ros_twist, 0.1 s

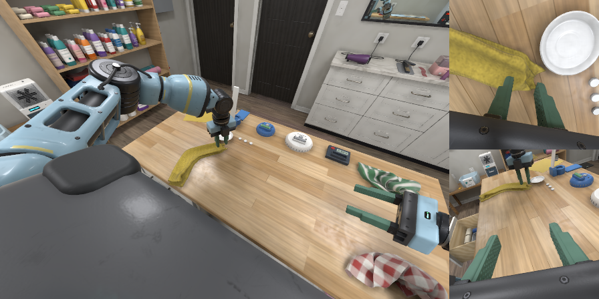R 464 -143 1017, 17 92 -34, 98 -18 -2, 68. L 563 326 890, 1 0 -100, 85 -53 0, 30. Base. Head 32 47. Camera 137 42 1391, 58 36 -73, 53 -85 0

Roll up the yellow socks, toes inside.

right_twist: {linear: {x: 0.000, y: 0.000, z: 0.000}, angular: {x: 0.00, y: 0.00, z: 0.00}}
right_gripper: {position: 0.068}
left_twist: {linear: {x: -0.006, y: 0.010, z: -0.030}, angular: {x: -0.01, y: 0.01, z: -0.08}}
left_gripper: {position: 0.033}
cmd_vel: {linear: {x: 0.000, y: 0.000}, angular: {z: 0.00}}
head: {pan: 0.00, tilt: 0.00}
